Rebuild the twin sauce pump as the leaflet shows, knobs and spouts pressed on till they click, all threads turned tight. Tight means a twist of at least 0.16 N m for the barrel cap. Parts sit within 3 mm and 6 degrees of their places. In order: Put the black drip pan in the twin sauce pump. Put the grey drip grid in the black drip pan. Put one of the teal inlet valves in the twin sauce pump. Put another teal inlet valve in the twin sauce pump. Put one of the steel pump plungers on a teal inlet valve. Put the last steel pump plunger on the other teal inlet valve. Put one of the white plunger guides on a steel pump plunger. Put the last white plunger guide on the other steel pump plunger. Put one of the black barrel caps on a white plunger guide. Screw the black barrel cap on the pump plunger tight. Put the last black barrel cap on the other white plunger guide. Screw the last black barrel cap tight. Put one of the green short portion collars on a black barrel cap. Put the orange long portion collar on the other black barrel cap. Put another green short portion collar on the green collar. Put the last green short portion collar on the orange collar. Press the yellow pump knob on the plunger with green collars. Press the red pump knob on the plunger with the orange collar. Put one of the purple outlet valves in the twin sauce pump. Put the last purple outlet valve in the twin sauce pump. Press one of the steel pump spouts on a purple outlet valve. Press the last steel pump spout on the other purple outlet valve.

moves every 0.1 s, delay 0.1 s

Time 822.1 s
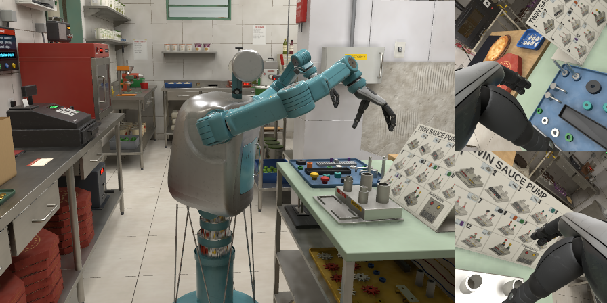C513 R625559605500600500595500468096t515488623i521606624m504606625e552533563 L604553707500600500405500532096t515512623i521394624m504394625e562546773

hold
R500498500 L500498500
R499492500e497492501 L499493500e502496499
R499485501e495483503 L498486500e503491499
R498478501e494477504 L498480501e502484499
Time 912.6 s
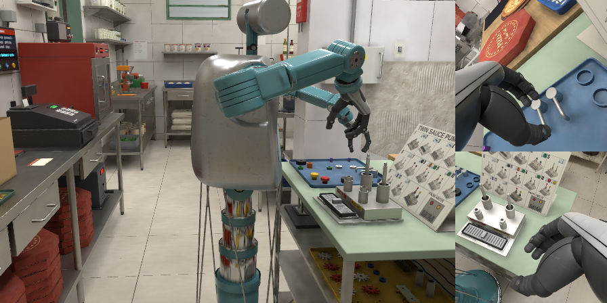C513 R576548529464583543593533514040t515519625i521574625m504574625e507520475 L642601694500600500402500480040t515481624i524425625m506425626e561534732

L510517552500492500500
L509519550501493500500
L509519546501494500500
L508519540500494499500
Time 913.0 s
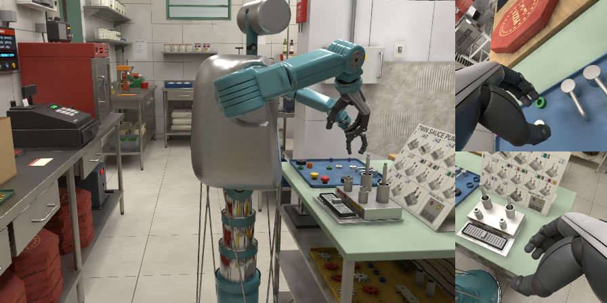C513 R576548529464583543593533514040t515519625i521574625m504574625e507520475 L646609716499600500405500470040t515481624i524425625m506425626e559536733

L505516527500496499500
L502512514
L501507505
hold
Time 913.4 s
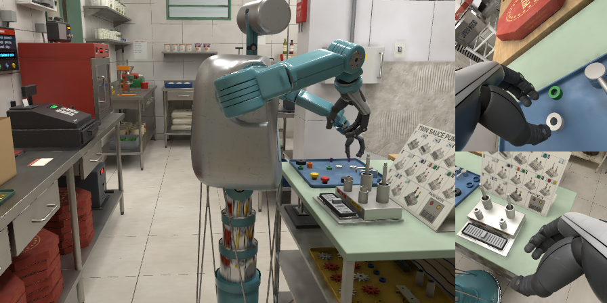C513 R576548529464583543593533514040t515519625i521574625m504574625e507520475 L648614724500600500406500466040t515481624i524425625m506425626e559538732

L500500500500499500500
hold
hold
L501510499
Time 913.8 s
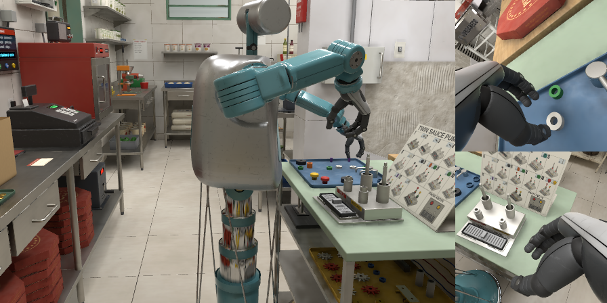C513 R576548529464583543593533514040t515519625i521574625m504574625e507520475 L648614724500600500406500466040t515481624i524425625m506425626e559538732

L501520499
L500525500
L500524500e507509493
L500519500
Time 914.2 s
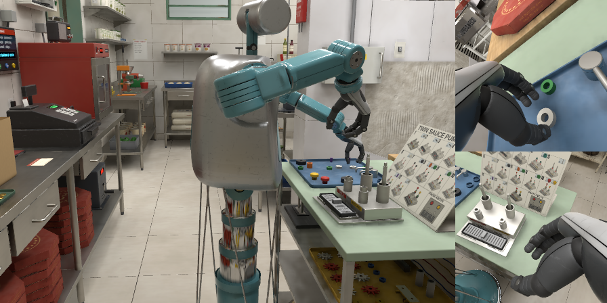C513 R576548529464583543593533514040t515519625i521574625m504574625e507520475 L648624723500600500406500466040t515481624i524425625m506425626e561542730

L500512499
L500506500
L500502500
hold
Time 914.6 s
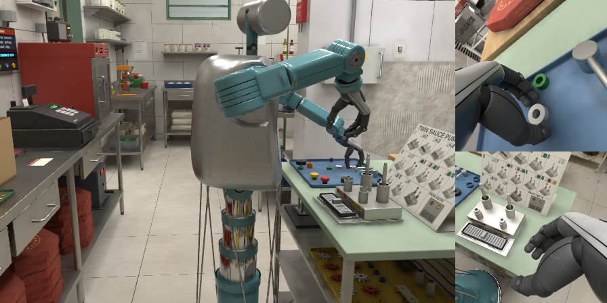C513 R576548529464583543593533514040t515519625i521574625m504574625e507520475 L648627723500600500406500466040t515481624i524425625m506425625e562543729

Lt501497500i500503500m500503500
Lt500495500i500505500m500505500
Li500505500m500505500
Lt500496500i500505500m500505500
Lt500496500i500505500m500505500
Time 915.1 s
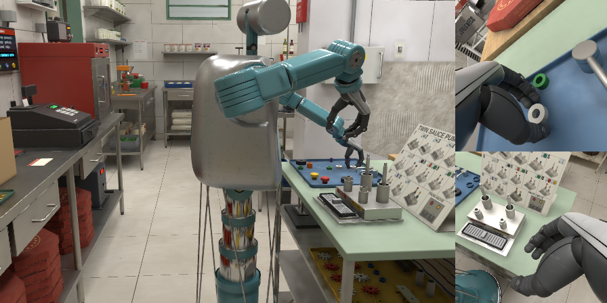C513 R576548529464583543593533514040t515519625i521574625m504574625e507520475 L648627723500600500406500466032t515477624i524430625m506430625e562543729

Lt500496500i500505500m500505500
Lt500495500i500505500m500505500
Lt500495500i500505500m500505500
Lt500500499i500505500m500500499
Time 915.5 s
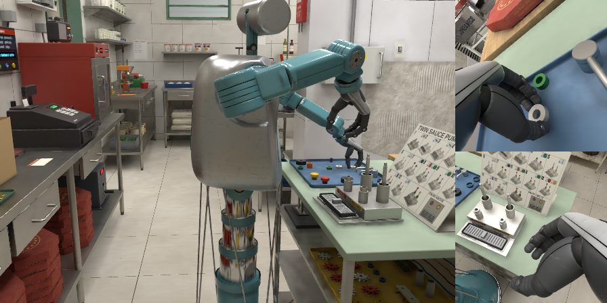C513 R576548529464583543593533514040t515519625i521574625m504574625e507520475 L648627723500600500406500466024t515475625i524437626m506435626e562543729

Lt500496499i499501500m500502499
Lt501491498i499502499m500504498
Lt501488498i499503499m500505499
hold
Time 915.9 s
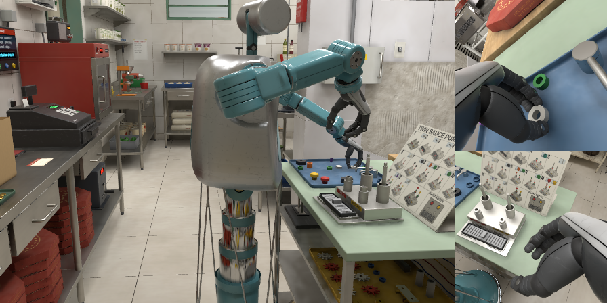C513 R576548529464583543593533514040t515519625i521574625m504574625e507520475 L648627723500600500406500466023t515474624i524437626m506436625e562543729

Li499504499
Lm500506498
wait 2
L500492500
L500481497500501500500
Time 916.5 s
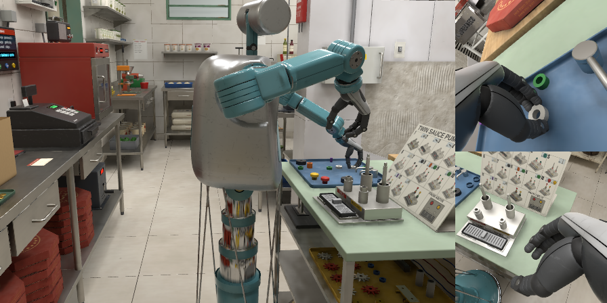C513 R576548529464583543593533514040t515519625i521574625m504574625e507520475 L648627723500600500406500466022t515473624i524437626m506436626e562543729

L499471484500502500500t500492498m500505498
L497467471500503500500t500493499i500503499m500504499
L495468461500505500500
L494472456500505500500t500491498m500505498
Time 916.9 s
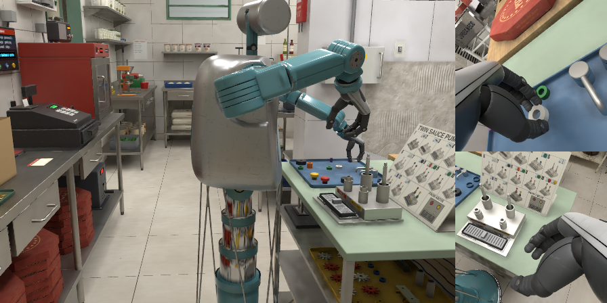C513 R576548529464583543593533514040t515519625i521574625m504574625e507520475 L647615715501600500405501469022t515474625i524437626m507436626e560538732

L494475453500505501500t500490498i499504499e506492498
L495477451500505501500e512492494
L494479450500506500500
L494480450500506500500t500491498i500503499
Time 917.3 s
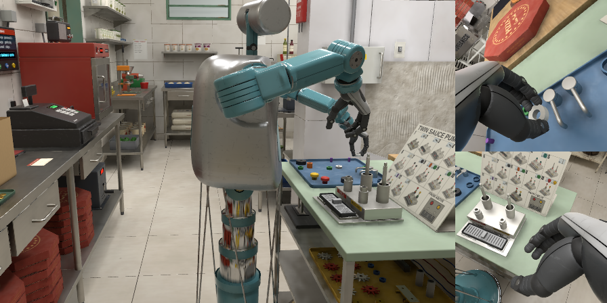C513 R576548529464583543593533514040t515519625i521574625m504574625e507520475 L644604694500600501403500477022t515474625i524437626m507436626e564535730

L494480451500506501500i500504498
L494481450500506501500t500493498i500503499m499504499
L494482449500506500500e520495484
L493483449499505500500
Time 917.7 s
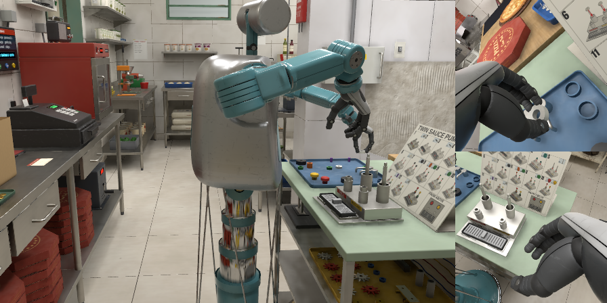C513 R576548529464583543593533514040t515519625i521574625m504574625e507520475 L641596673500600501401500485022t515474625i524438625m506435626e571534724

L493483450499505500500m500505498
L494483449500506501500t500492498
L494483449500506501500
L494483449500506500500e523494469
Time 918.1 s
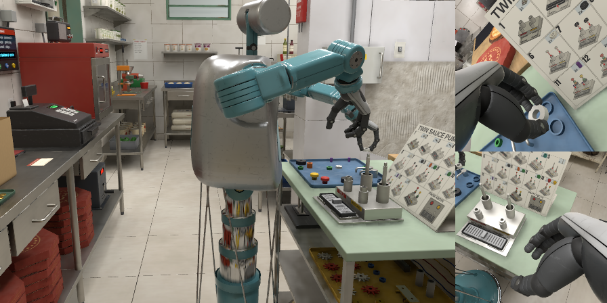C513 R576548529464583543593533514040t515519625i521574625m504574625e507520475 L639588651500600500400500493022t515473624i524438625m506436626e581534713

L493484449500506500500i499503499e522493467
L494485449500506500500e520494466
L494485449500506500500e519494462
L494485449500506500500e517493460
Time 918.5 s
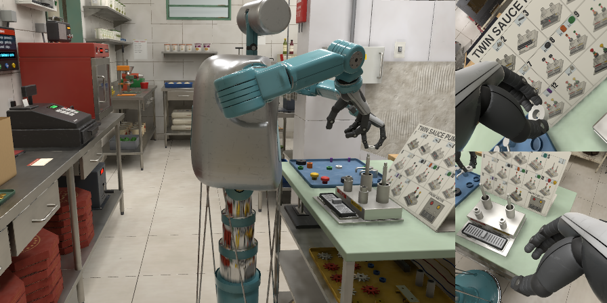C513 R576548529464583543593533514040t515519625i521574625m504574625e507520475 L636581629500600500400500502022t515473624i524438625m506436626e590531698

L493487448499505500500t499493499
L493487448499505500500
L493489448500506500500
L494490448500506499500i500502500
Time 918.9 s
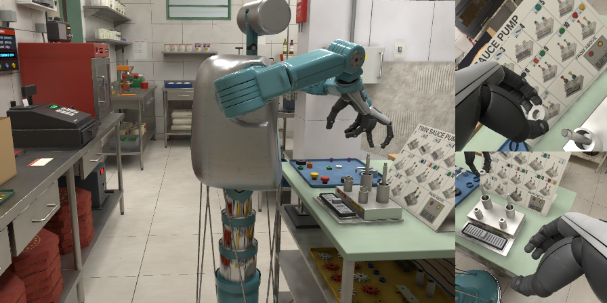C513 R576548529464583543593533514040t515519625i521574625m504574625e507520475 L633575604500600500401500511022t515474625i524438625m506436626e595529680

L494494448500506499500e503495456
L494498451499506500500e501495456
L494505460499505500500
L496512472t501491498i499503499
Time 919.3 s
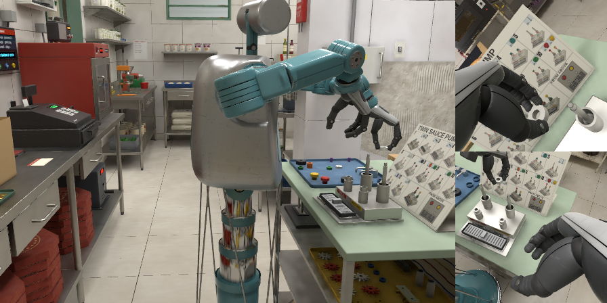C513 R576548529464583543593533514040t515519625i521574625m504574625e507520475 L630574584500600500402500519022t515474625i524438626m506436626e596528662

L498514485500502499500
L499512495m500505498
L499508500
Lt500492498
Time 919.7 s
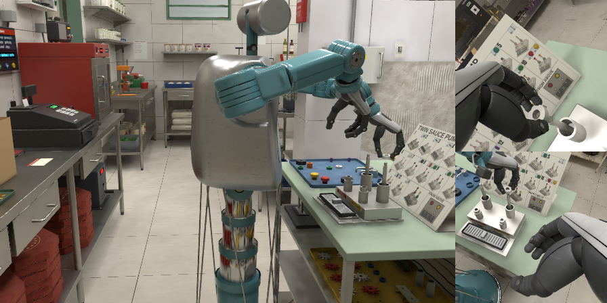C513 R576548529464583543593533514040t515519625i521574625m504574625e507520475 L629579580500600501402500521022t515474625i524438625m506436625e595531658

L501500500t500493498i500502499m500504498
hold
Lm500504499
L500500500
L500502500
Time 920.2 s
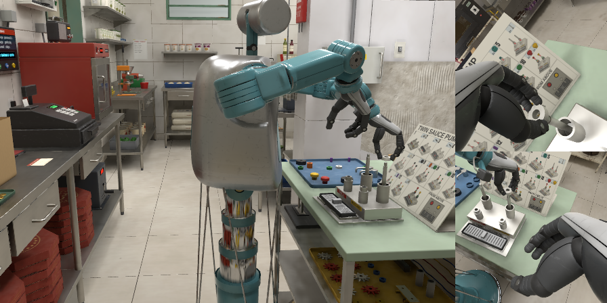C513 R576548529464583543593533514040t515519625i521574625m504574625e507520475 L630580580501600500402501521022t515473624i524438625m506435625e595531658

L500503500499500500500
L500504500
L500505500
L500506500
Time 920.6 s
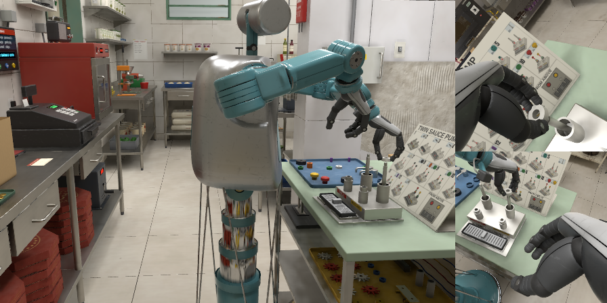C513 R576548529464583543593533514040t515519625i521574625m504574625e507520475 L630581580501600499402501521022t515473624i524438625m506435626e595532659

L500505499
L500505500
L500505500
L500505500
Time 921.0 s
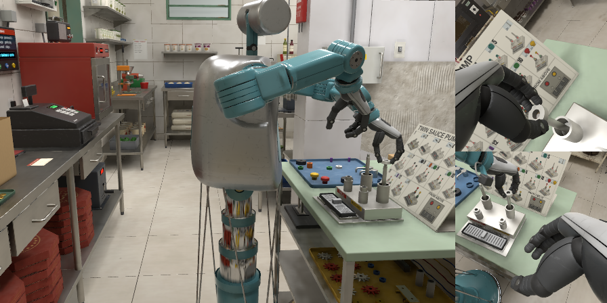C513 R576548529464583543593533514040t515519625i521574625m504574625e507520475 L630583580501600499402501521022t515473624i524438625m506435626e595533659

L500505500
L500505500
L500505500
hold
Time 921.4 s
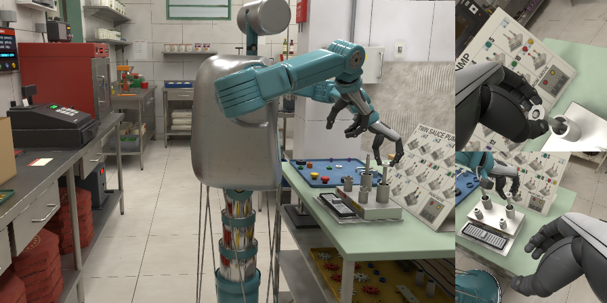C513 R576548529464583543593533514040t515519625i521574625m504574625e507520475 L630585580501600499402501521022t515473624i524438625m506435626e594534658

hold
hold
L500508500
L500517500
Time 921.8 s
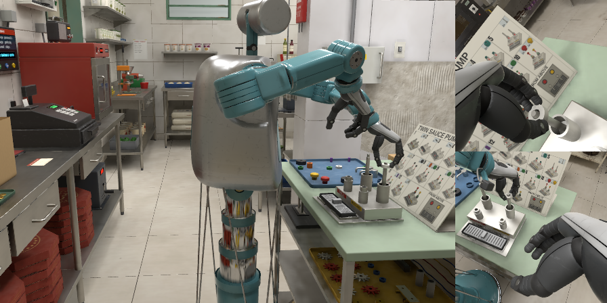C513 R576548529464583543593533514040t515519625i521574625m504574625e507520475 L630586580501600499402501521022t515473624i524438625m506435626e594535658

L500523500
L500524500
L500522501e495518499
L500518500e495516499
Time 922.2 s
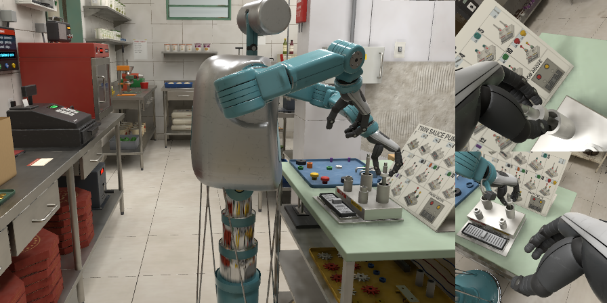C513 R576548529464583543593533514040t515519625i521574625m504574625e507520475 L630596580501600500402501521022t515473624i524438625m506435626e593542658

L500513500
L500508500
hold
L500501500
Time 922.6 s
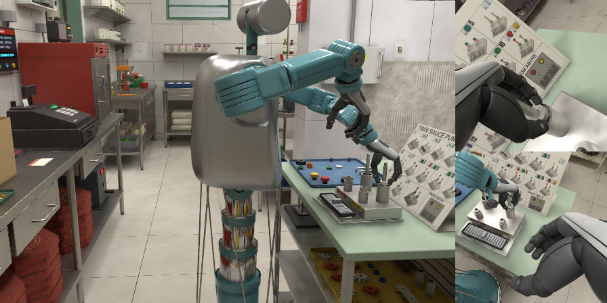C513 R576548529464583543593533514040t515519625i521574625m504574625e507520475 L630600580501600499402501521022t515473624i524438625m506435626e592544658

hold
hold
Lt500497500i500501500m500503499
Lt500499500i500500501m500501500
Lt500501500i500499500m500499500
